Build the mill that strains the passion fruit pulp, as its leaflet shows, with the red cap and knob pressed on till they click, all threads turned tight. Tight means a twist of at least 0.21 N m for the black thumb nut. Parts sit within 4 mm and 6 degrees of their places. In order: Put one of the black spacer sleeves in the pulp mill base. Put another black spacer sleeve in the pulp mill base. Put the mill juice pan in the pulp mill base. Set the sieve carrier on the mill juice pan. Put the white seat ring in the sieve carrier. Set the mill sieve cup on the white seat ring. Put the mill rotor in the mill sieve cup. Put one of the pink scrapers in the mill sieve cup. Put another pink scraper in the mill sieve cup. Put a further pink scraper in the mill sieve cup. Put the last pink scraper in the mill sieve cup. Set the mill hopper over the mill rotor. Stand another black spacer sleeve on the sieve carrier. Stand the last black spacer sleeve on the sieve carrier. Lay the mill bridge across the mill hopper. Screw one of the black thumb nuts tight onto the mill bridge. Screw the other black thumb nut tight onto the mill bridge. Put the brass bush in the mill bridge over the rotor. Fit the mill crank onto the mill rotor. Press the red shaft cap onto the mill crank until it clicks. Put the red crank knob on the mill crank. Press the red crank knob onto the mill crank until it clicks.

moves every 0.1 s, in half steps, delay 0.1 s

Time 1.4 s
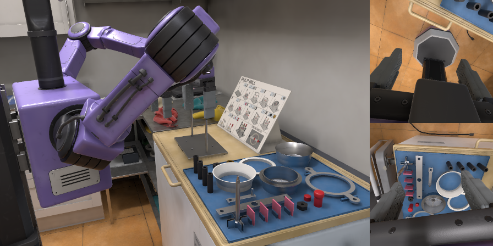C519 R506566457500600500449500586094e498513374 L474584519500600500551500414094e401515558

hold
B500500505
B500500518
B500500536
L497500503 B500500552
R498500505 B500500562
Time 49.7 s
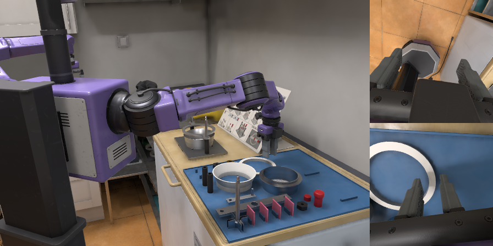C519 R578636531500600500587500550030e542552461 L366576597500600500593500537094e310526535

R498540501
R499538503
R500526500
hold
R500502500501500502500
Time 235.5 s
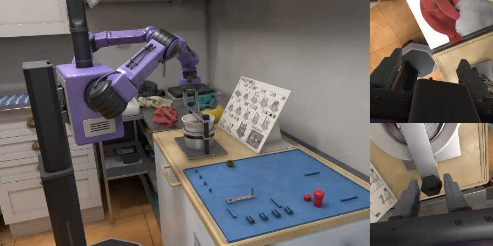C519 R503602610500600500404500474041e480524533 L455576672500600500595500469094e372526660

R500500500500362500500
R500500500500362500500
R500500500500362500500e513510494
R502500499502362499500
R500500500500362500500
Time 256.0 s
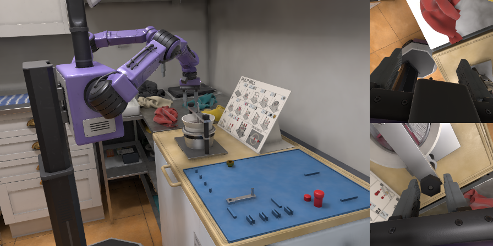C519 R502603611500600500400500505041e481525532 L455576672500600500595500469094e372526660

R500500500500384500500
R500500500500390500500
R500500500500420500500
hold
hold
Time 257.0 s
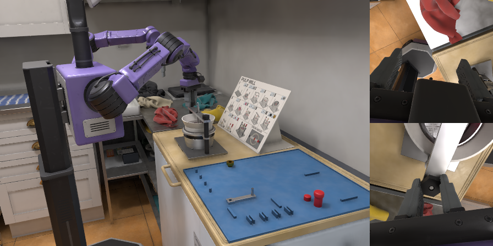C519 R502603610499600500429499429029e484527531 L455576672500600500595500469094e372526660

R502500499502570499500
R502500499500592500500
R502500499500594500500e486488507
R500500500500570500500
hold
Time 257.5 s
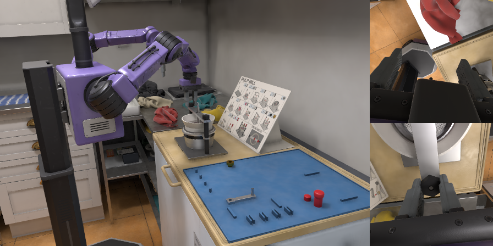C519 R503603610499600500404499472029e483526532 L455576672500600500595500469094e372526660

hold
hold
hold
R500498500500506500515
hold
hold
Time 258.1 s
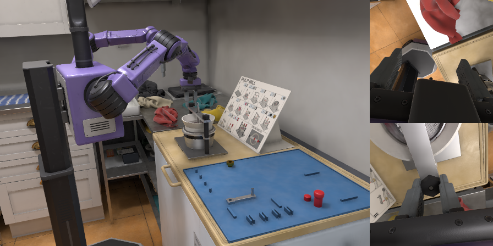C519 R503603610499600500402500482029e482525532 L455576672500600500595500469094e372526660

hold
hold
hold
R500488500
R500474500
R500456500
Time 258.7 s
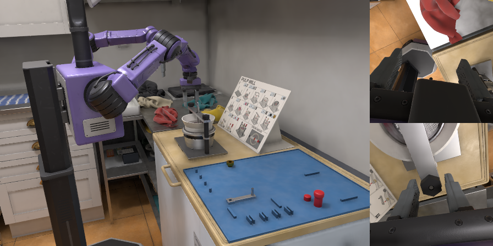C519 R503603610499600500401499484044e482525532 L455576672500600500595500469094e372526660

R499446498
R499448498
R499460498
R500476500
R500488500
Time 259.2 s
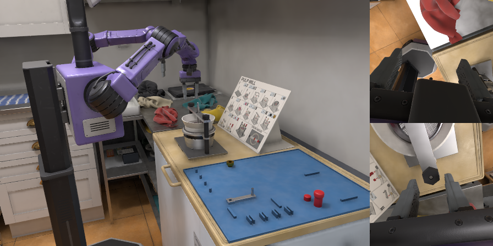C519 R503593610500600500401500484044e480522531 L455576672500600500595500469094e372526660

hold
hold
hold
hold
B500500504
B500500512
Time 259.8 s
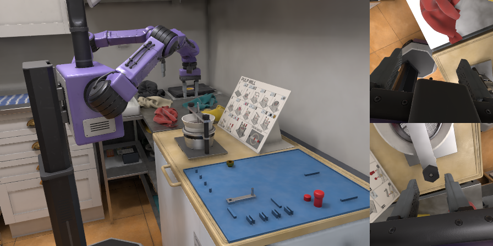C519 R503592610499600500401499484044e480521531 L455576672500600500595500469094e372526660

B500500522
L496500501 B500500532
R497500503 B500500540
B500500548
B500500555
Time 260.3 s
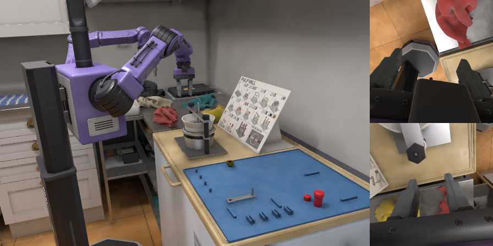C519 R494592621499600500404499474044e480521538 L440576678500600500598500480094e361526658

L498500501 B500500561
R498500501499498498500 B500500567
B500500573
B500500578
R498498501500500500500 L497498499 B500500581
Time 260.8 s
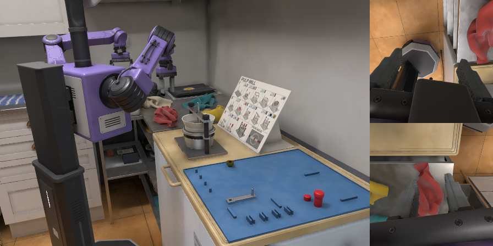C519 R470592643500600500413500451044e476521558 L404576685500600500600500503094e333527647

B500500583
B500500584
B500500585
B500500585
B500500584
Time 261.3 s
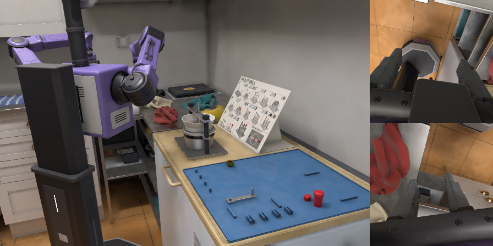C519 R433592661500600500432500427044e465522582 L358576681500600500594500533094e302527624

B500500581
B500500577
B500500572
L502500499 B500500567
R504500499 B500500562
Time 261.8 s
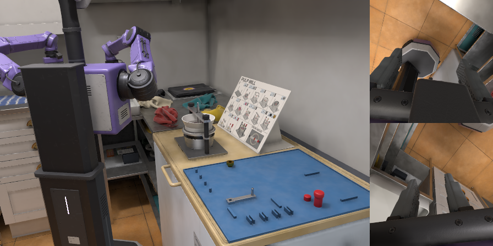C519 R396592667500600500455500411044e448522600 L318576665500600500581500558094e280527594

B500500555
B500500547
L503498501 B500500539
B500500530
B500500521
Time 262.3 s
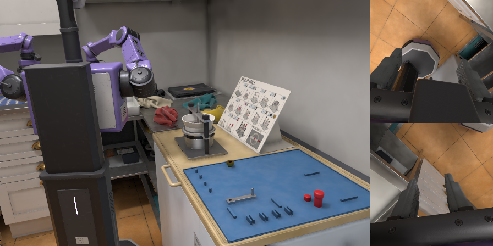C519 R372592665500600500472500404044e435521609 L296576650500600500569500572094e271527571

R503500501 L503500501 B500500512
R504500501 L505500502 B497500505
B488500501
B474500499
B459500499
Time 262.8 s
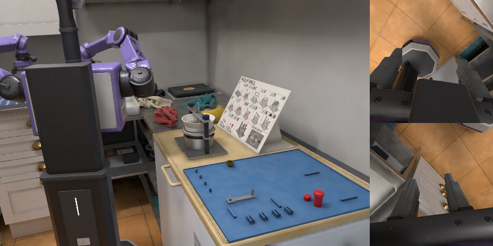C519 R369592663500600499475499403044e432521609 L293577645500600499567501574094e270526565

L500494487 B448500500
B442500500
B441500500
B445500499
B455500499
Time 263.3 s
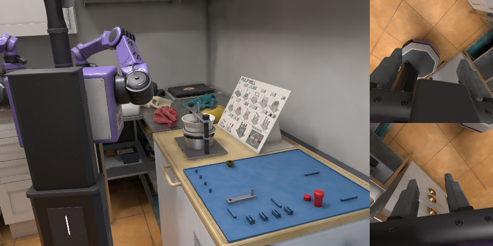C519 R370591633500600500475500403044e433521583 L295576615500600500567500574094e271526539

B468500500
B483500500
B495500497
B501500489
B501500479
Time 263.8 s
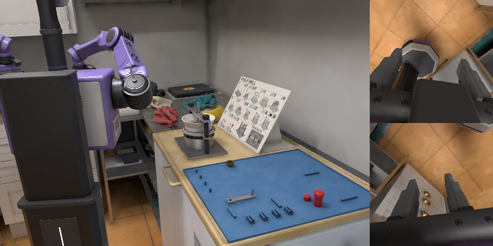C519 R372592622500600500474500403044e434521568 L296576605500600500568500574094e272526524

B500500468
R505496496 L505496496 B500500458
B500500449
R503500503500502500500 L503500503 B500500442
R503502503 B500500435
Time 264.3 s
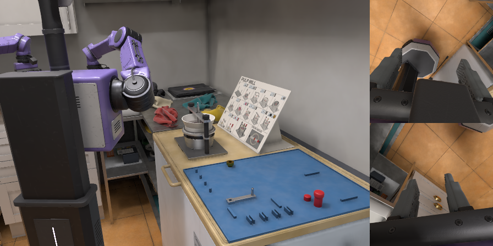C519 R394592625500600500458500409044e446521561 L316576620500600500579500562094e279526545

L503500501 B500500429
L504498499 B500500424
B500500420
B500500418
B500500416
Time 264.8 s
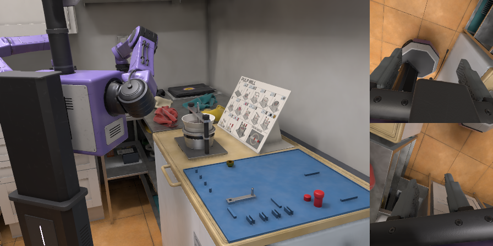C519 R427592621500600500437500423044e460521548 L350576636500600500592500540094e294526569

L500500500 B500500417
B500500418
B500500421
B500500424
B500500430
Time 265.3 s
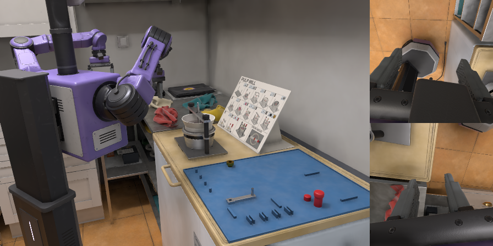C519 R464592606500600500417500445044e474521527 L395576643500600500599500512094e321526596

B500500437
B500500444
B500500452
L497500499 B500500461
R498500501 L496500501 B500500471
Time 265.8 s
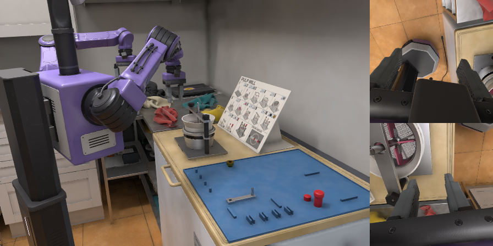C519 R486592589500600500407500463044e480521508 L426576640500600500600500491094e346526610

B500500481
R496500501 B500500491
L496498501
hold
hold
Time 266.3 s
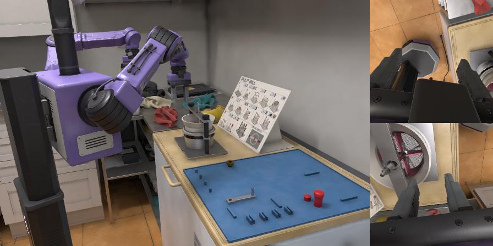C519 R490592585500600500405500468044e481521503 L433576638500600500599500486094e353526613

R500500500 L499500498
hold
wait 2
R513496483500492500500
R530494464500484500500
R552490437500472500500
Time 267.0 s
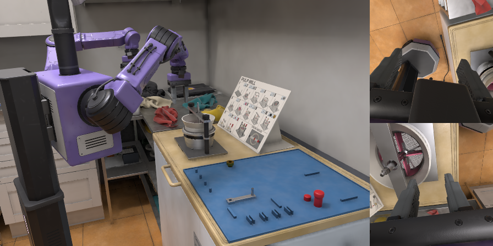C519 R491592584500600500406500466044e481521503 L433576638500600500599500486094e353526612

R569490417500462500500
R581494402500456500500
R585500397500452500500
R586506394498452501500
R586514394498450501500
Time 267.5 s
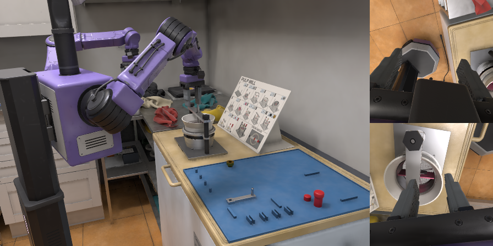C519 R506591567500600501419500441044e491515488 L433576638500600500599500486094e353526613

R587524396498450501500
R585534397500450500500e540506419
R582548400500452500500
R577558406499452498500
R570574415497452499500
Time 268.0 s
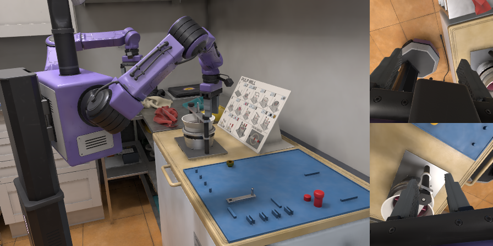C519 R524597545500600501445500416044e501516470 L433576638500600500599500486094e353526612

R564588423497452499500
R553604433498450501500
R545614446500452500500
R531620460500452500500
R521616474500456500500
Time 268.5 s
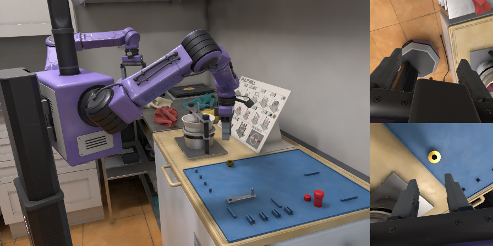C519 R536617531500600500478500402044e509524460 L433576638500600500599500486094e353526612

R511598483500464500500
R506574492501474497500
R503542497501484497500
hold
R500504500
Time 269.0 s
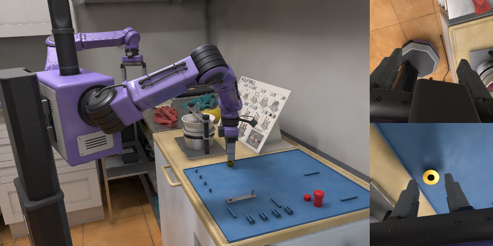C519 R538634528500600500500500400044e513534461 L433576638500600500599500486094e353526612

hold
hold
hold
R500514500
R500530500
R500540500
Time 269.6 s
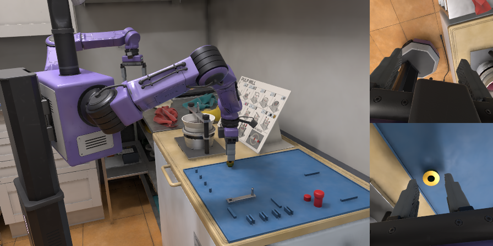C519 R538635528500600500500500400044e514534462 L433576638500600500599500486094e353526612

R501538502501502502500
R500526500
hold
R500504500500500500500
R500500500
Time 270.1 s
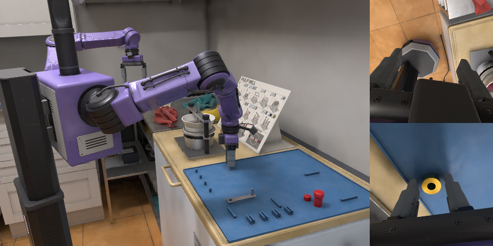C519 R538641528499600500499500400044e515538463 L433576638500600500599500486094e353526612

hold
hold
R500500500500500500460
R500500500500500500460
R500500500500500500471
hold
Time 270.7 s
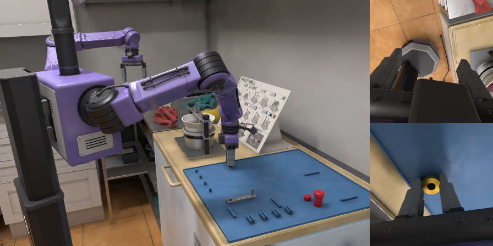C519 R538641528499600500500500400029e515538464 L433576638500600500599500486094e353526612

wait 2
R500482500500496500500
R500464500500492500500e492474494
R499444503500480500500
R495432504500468500500
R493426509500458500500
R492424513500454500500
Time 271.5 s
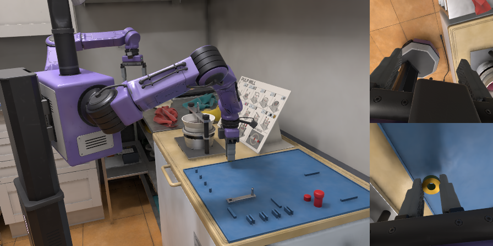C519 R538634529500600500509500400029e513534462 L433576638500600500599500486094e353526612

R492424520500454500500
R489426525500454500500
R485428531500454500500
R482430534500452500500
R479432537500452500500
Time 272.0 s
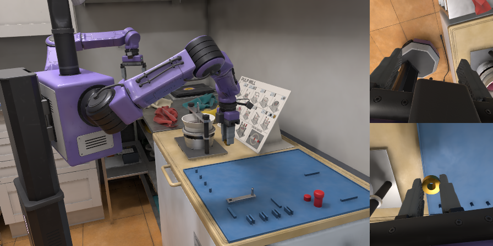C519 R536618533500600500541500409029e511528461 L433576638500600500599500486094e353526612

R478436539500452500500
R477440544500454500500
R476442548500454500500
R473444552500454500500
R473448552500452500500
